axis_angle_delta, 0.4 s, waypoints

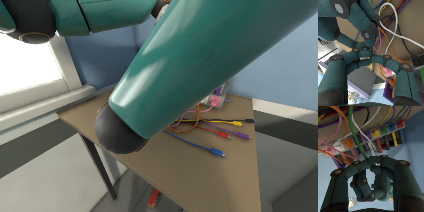R 494 187 103, 96 20 -19, -14 94 32, 0, tips 0 -7 130, 12 3 130, -12 4 131. L 505 151 108, -24 -38 -89, 84 39 -39, 1, tips 0 11 130, 12 -7 130, -12 -8 131. Base. Head 29 32. Camera 187 43 252, 74 40 -53, 48 -88 0

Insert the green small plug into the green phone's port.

right position: -0.2 0.0 0.0; gripper: 0.3; thumb: 0.0 -0.6 0.0; index: 0.0 0.9 0.0; middle: 0.0 0.8 0.0
left position: 0.0 0.0 0.0; gripper: 0.0; thumb: 0.0 -1.6 -1.1; index: 0.0 1.2 -0.7; middle: 0.0 1.4 -0.8
base: 0.0 0.0 0.0
